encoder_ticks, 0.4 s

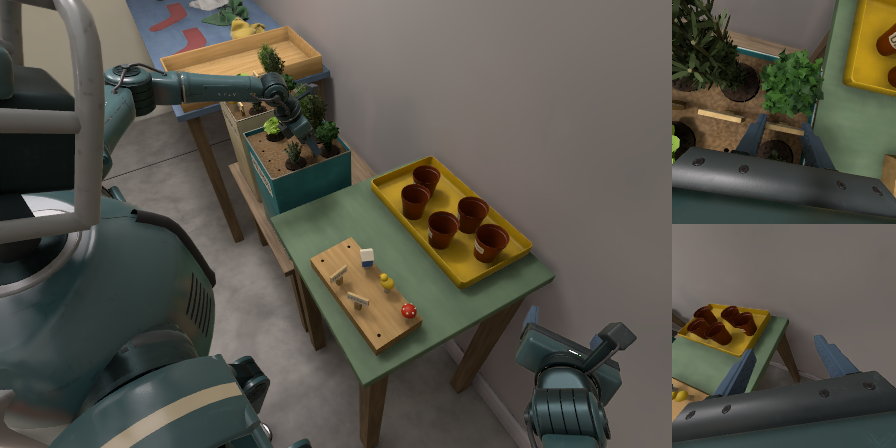R joints 87 79 -106 107 -129 15 38, 556 -342 204, 81 30 -50, 34 -94 -2, 82. L joints 83 58 -97 77 -95 54 10, 588 388 119, 37 -7 -92, -19 -98 0, 47. Torso joints 434. Base. Camera 136 -352 770, 37 54 -75, 79 -61 -5
3039,2943,847,3270,577,2220,2482,82,2990,2708,940,2924,972,2661,2164,47,434,0,0,2048

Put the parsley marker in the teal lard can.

3039,2940,846,3268,578,2221,2482,82,2978,2698,937,2911,971,2654,2162,39,433,0,0,2048
